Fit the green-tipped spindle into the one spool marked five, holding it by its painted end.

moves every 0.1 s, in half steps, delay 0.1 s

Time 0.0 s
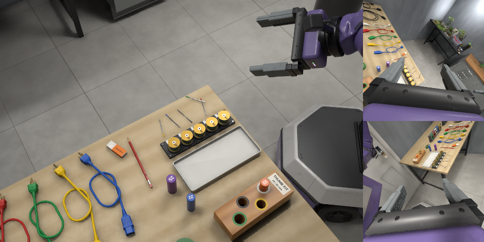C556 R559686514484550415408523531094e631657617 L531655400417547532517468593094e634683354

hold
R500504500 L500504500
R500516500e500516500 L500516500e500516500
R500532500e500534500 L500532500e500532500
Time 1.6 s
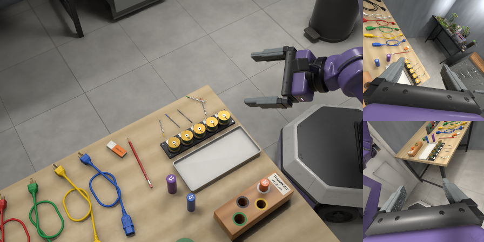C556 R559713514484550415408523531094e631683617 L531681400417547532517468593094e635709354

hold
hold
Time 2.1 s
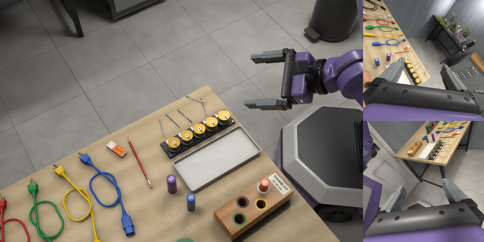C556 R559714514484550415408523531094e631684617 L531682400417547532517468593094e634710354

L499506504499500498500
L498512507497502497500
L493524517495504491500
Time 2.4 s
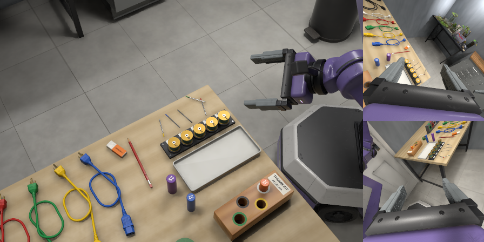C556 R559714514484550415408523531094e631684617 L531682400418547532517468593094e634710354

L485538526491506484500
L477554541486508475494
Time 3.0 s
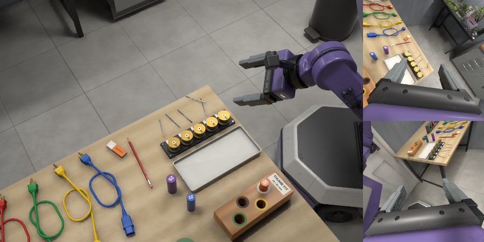C556 R559714514484550415408523531094e631684617 L526694408429564531518474595082e627701354

L457584572477512459500
L457584572477512461491
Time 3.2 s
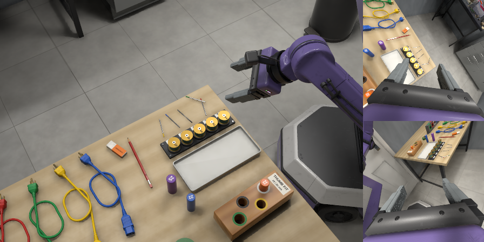C556 R559714514484550415408523531094e631684617 L522701414438573529518477596073e620694355

L457582570477512461500
L459580569477512461491
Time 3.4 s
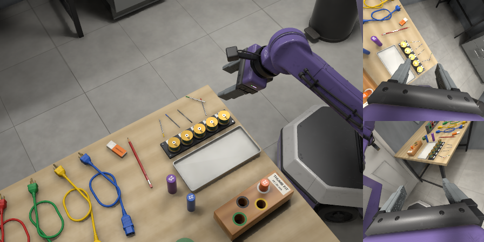C556 R559714514484550415408523531094e631684617 L519708420448582526519481596064e612687358

L458578567479514460500
L459574565479514460492
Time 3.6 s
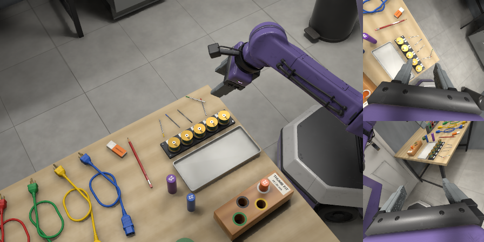C556 R559714514484550415408523531094e631684617 L515715425459589522521485597055e604681363

L459574563479514460500
L462572560477512461493
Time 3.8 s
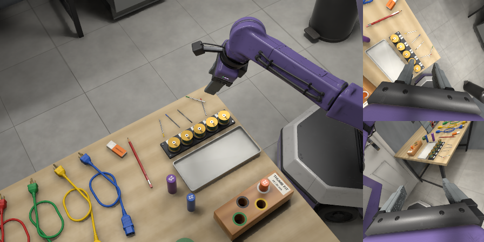C556 R559714514484550415408523531094e631684617 L511721430471594518523488597047e595676370

L464572559477512461500
L467570554477512461497
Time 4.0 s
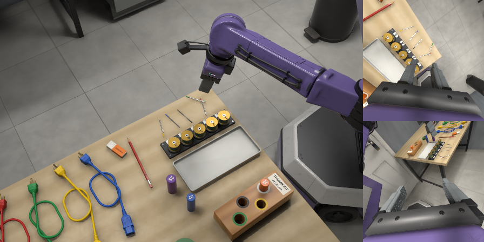C556 R559714514484550415408523531094e631684617 L508727435483598513526491596040e586674379

L467566550477514461500
L470564545477514461500
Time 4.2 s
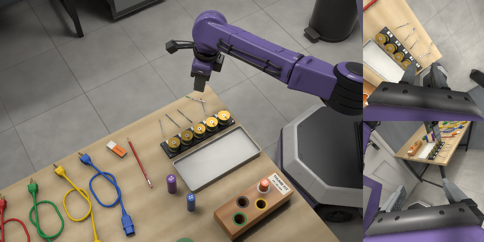C556 R559714514484550415408523531094e631684617 L505733440495600507528495596037e578673390

L473564540478514463500
L476566537482512468500
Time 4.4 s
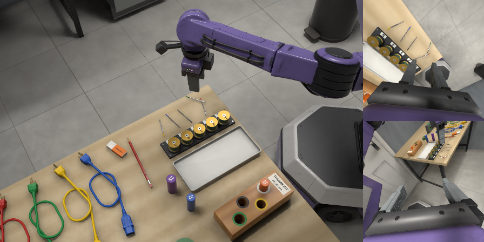C556 R559714514484550415408523531094e631684617 L502739444507600501531497595037e571675402

L479570534486508475500
L485566526491504484500
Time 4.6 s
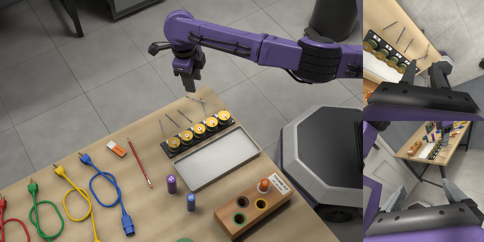C556 R559714514484550415408523531094e631684617 L500744447517598495535499594037e567680415

L490554516
L495534506
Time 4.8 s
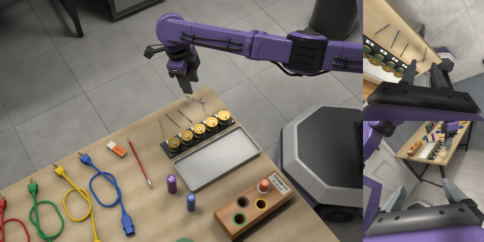C556 R559714514484550415408523531094e631684617 L499750450523597491536499593037e564687425

hold
hold
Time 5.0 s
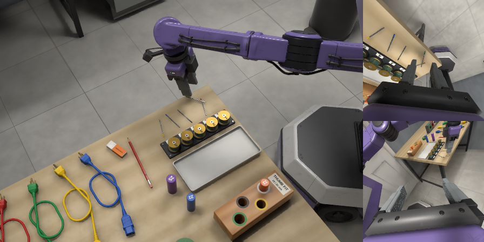C556 R559714514484550415408523531094e631684617 L498754450525596490537500593037e564691429

hold
hold
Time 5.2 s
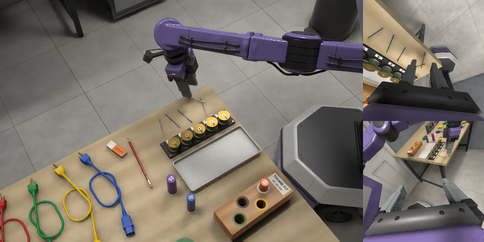C556 R559714514484550415408523531094e631684617 L498754450524597490536500593037e564691429

hold
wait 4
L500508500500500500490
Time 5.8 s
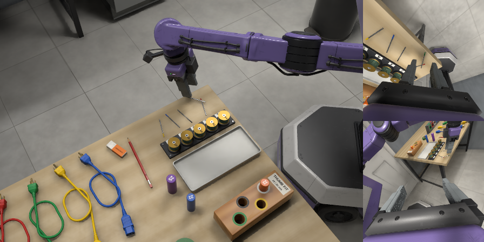C556 R559714514484550415408523531094e631684617 L498754450524597490536500593037e564691428

L500516500500502500476
L500530500
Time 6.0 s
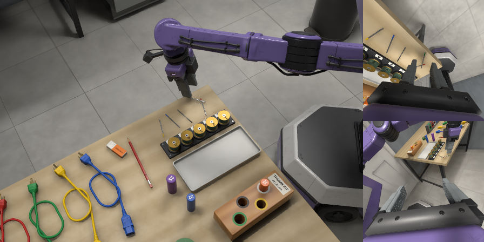C556 R559714514484550415408523531094e631684617 L498755450524597490536500593020e564691428

L500538500
L500542500500502500500
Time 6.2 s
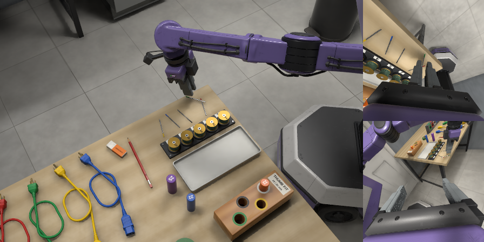C556 R559714514484550415408523531094e631684617 L498757450524597490537500593013e564692429

L500538500
L500530500
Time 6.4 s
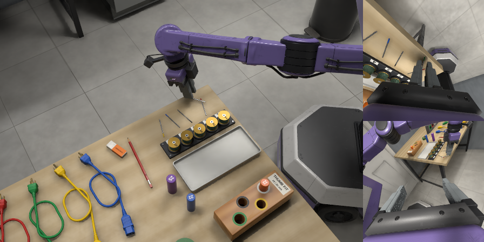C556 R559714514484550415408523531094e631684617 L498761450524597490538500593013e564694429

L500520500
L500512500
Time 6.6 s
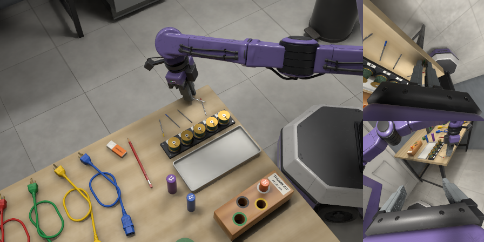C556 R559714514484550415408523531094e631684617 L498763450524597490538500593013e564696429

hold
hold
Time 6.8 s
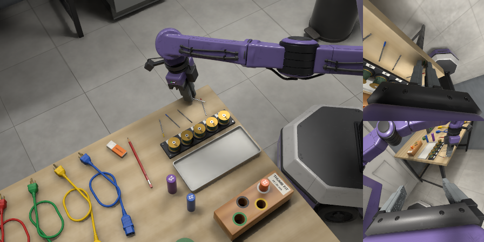C556 R559714514484550415408523531094e631684617 L498764450524597490538500593013e564696430

L500504500500500500503
L500504500500500500503
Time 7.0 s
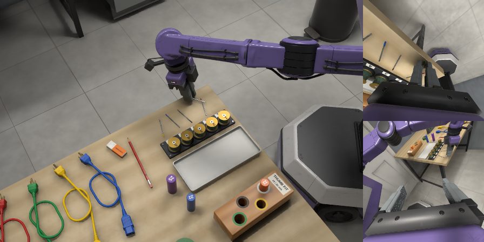C556 R559714514484550415408523531094e631684617 L498764450524597490538500593013e564696430

L501504502500500500496
hold
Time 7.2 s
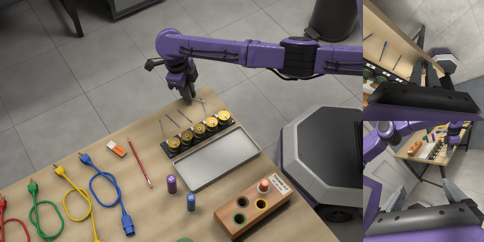C556 R559714514484550415408523531094e631684617 L498764450524597490538500593012e564696429

hold
hold
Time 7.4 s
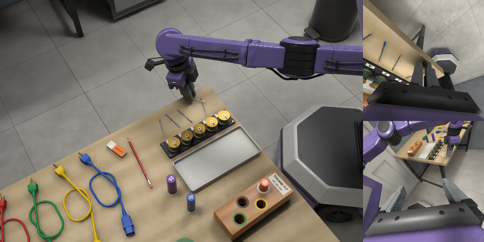C556 R559714514484550415408523531094e631684617 L498764451523597490538500593011e564696429

L500504500500500500489
hold
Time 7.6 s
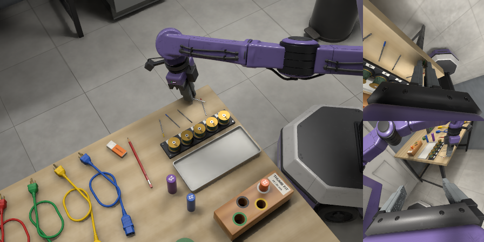C556 R559714514484550415408523531094e631684617 L498764451523597490538500593002e564696429

hold
hold
R500500500
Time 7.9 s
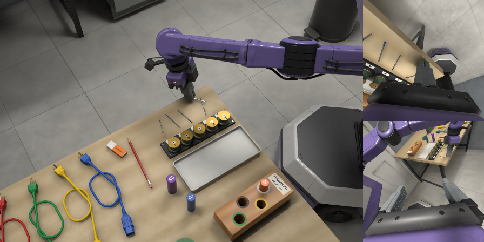C556 R559714514484550415408523531094e631684617 L498764451523597490538500593002e563696429

hold
L501496497
L501488497
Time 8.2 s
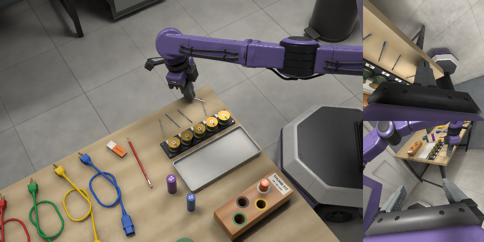C556 R559714515484550415408523531094e631684617 L498764451523597490538500593002e563696429

L499476498
L500464500
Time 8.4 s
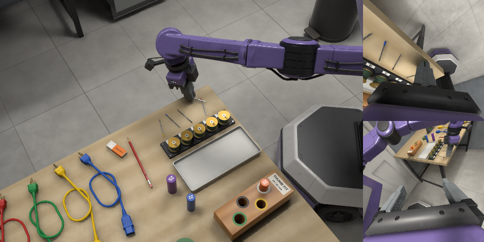C556 R559714514484550415408523531094e631685617 L498763450523597490538500593002e564695428

L500462500
L500468500
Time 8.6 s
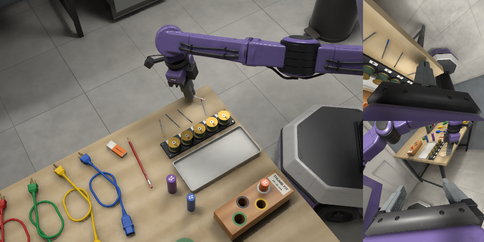C556 R559714514484550415408523531094e631685617 L498760450523597490538500593002e564694428

L500478500
L500488500
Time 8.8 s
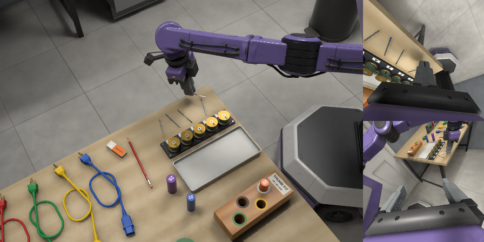C556 R559714515484550415408523531094e631685617 L498757450523597490538500593002e564692428

L502496499499500498500
hold
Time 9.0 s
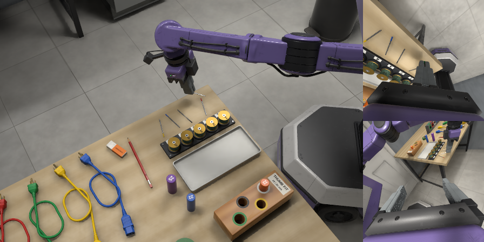C556 R559714514484550415408523531094e631685617 L498756450523597490538500593002e564692428

L500500500
hold
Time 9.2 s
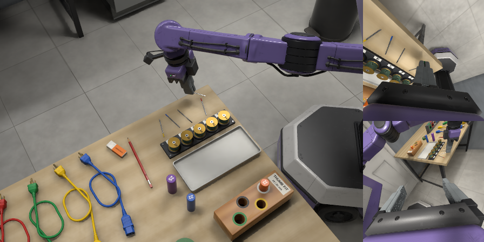C556 R559714515484550415408523531094e631685617 L498756450524597490538500593002e564692428

hold
hold
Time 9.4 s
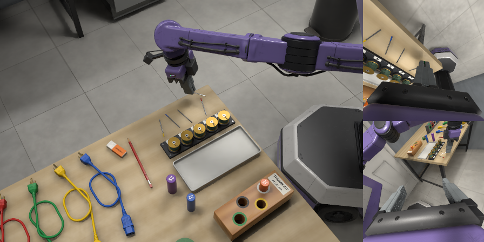C556 R559714515484550415408523531094e631685617 L498756450524597490538500593002e564692429

L499498498501500504500
L501494496502500508500
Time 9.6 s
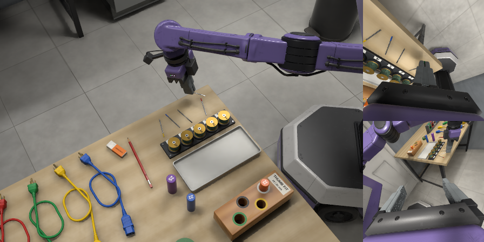C556 R559714515484550415408523531094e631685617 L498756450524597490538500593002e564692429

L500488492505498515500
L498482488507496523500
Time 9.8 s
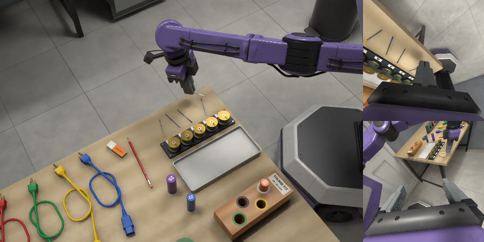C556 R559714515484550415408523531094e631685617 L498756450522597490538501593002e564691427

L497476482509494531500
L495470476510494539500
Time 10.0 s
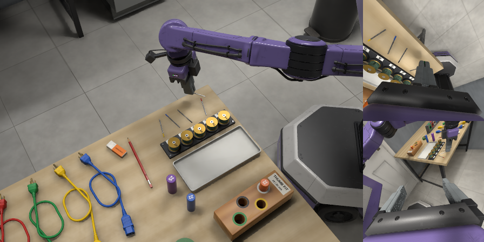C556 R559714515484550415408523531094e631685617 L498754449515598492537502593002e564687421

L494466473511494543500
L492464467512494545500
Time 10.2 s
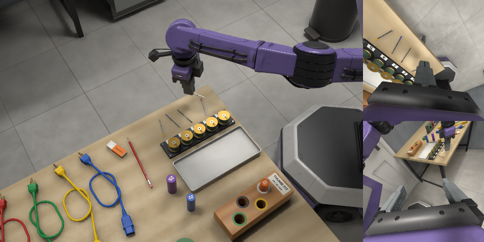C556 R559714515484549415408523531094e631685617 L497752447504600495535503594002e566683412

L493466463512494546500
L491466459512494546500
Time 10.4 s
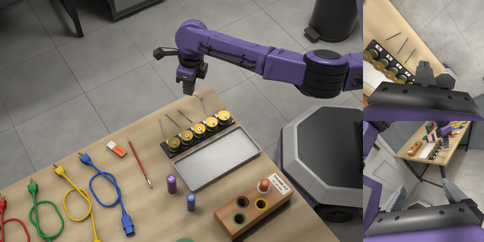C556 R559714515484549415408523531094e631685617 L497749444491600498532505594002e570680403

L490468455512494546500
L489468451514492544500
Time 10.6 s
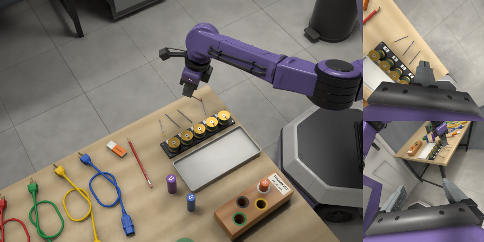C556 R559714515484549415408523531094e631685617 L496747441478598501530506595002e574678394

L488472449512492545500
L486474448512492545500
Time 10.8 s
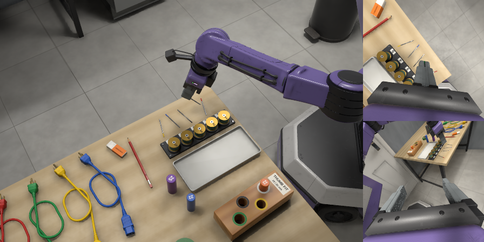C556 R559714515484549415408523531094e631685617 L495744437466594504527506596002e579678386

L485476446512494545500
L485476446512494545500
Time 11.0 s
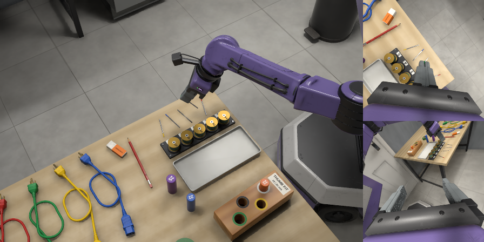C556 R559714515484549415408523531094e631685617 L494742432454588505524507597002e584679380

L485480446512494545500
L485482446512494546500
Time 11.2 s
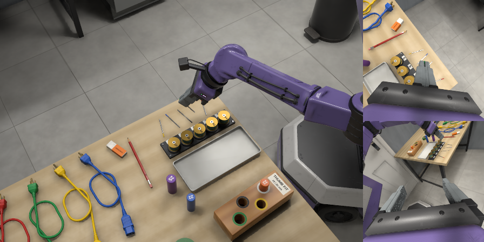C556 R559714515484549415408523531094e631685617 L493740428443582507522506597002e588681374

L485484446512492546500
L486486448512492546500
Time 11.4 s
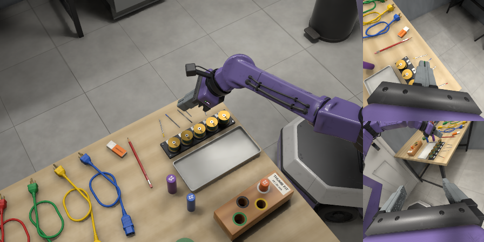C556 R559714514484550415408523531094e631685617 L492739424435575508520506598002e593684369

L487488450510492547500
L487492452510494547500
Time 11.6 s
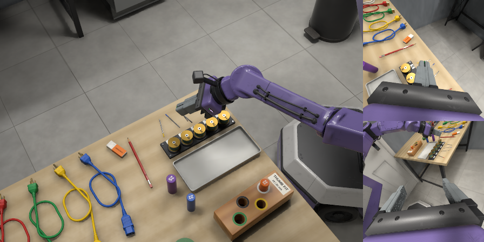C556 R559714514484550415408523531094e631685617 L491737419423563509516505599002e598687365

L486496454510494547500
L487500458512494545500
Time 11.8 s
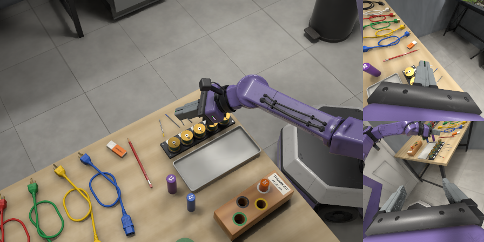C556 R559714515484550415408523531094e631685617 L490736415415552509513504599002e602691362

L488504462511494543500
L489508466511494541500
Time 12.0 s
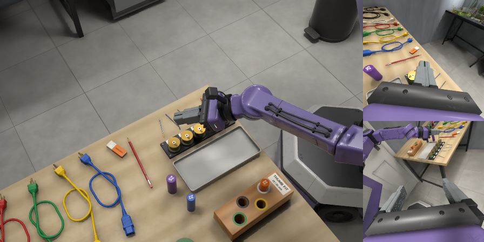C556 R559714514484550415408523531094e631685617 L488736411409541509511503599002e605694360

L492514469509496535500
L492520473506496527500
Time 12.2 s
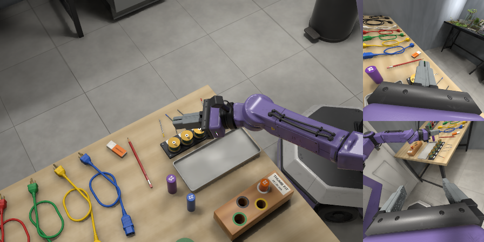C556 R559714514484550415408523531094e631685617 L488737409405530508509501600002e607697359

L496524480
L496522489
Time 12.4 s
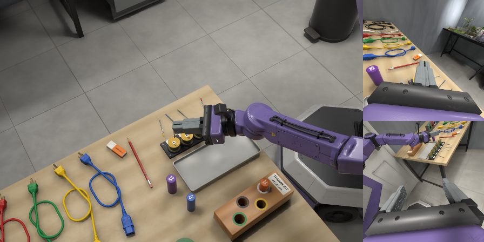C556 R559714514484550415408523531094e631685617 L487739406403523508508500600002e607699359

L498516494
L499508498501500502500
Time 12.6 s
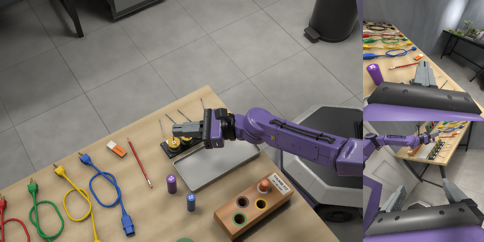C556 R559714514484550415408523531094e631685617 L487741405403521508508500600002e607700359

hold
hold
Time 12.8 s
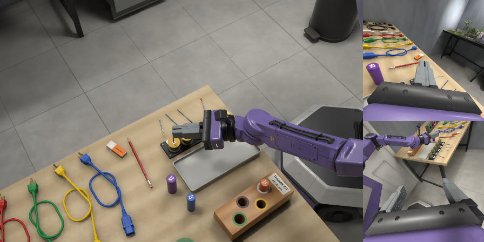C556 R559714515484550415408523531094e631685617 L487741405402521508508500600002e607700359

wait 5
L502502499
L502502499499500498500
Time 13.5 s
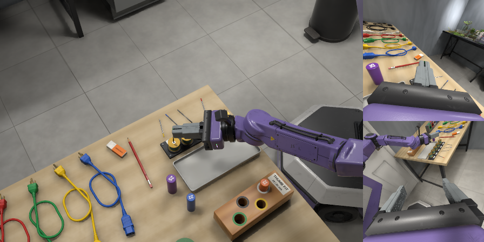C556 R559714514484550415408523531094e631685617 L487741405402520508508500600002e607700359

L502504499
L500504500
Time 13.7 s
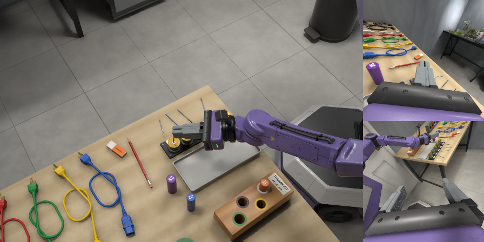C556 R559714514484550415408523531094e631685617 L487742405402521508508500600002e607700359

L500506500
L500508500
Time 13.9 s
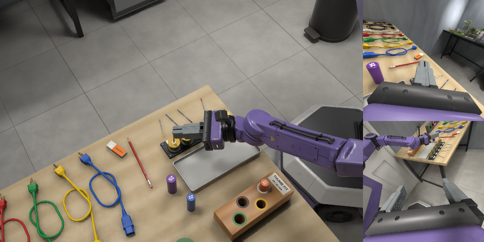C556 R559714514484550415408523531094e631685617 L487742405403521508508500600002e607700359

L500508500
L500508500
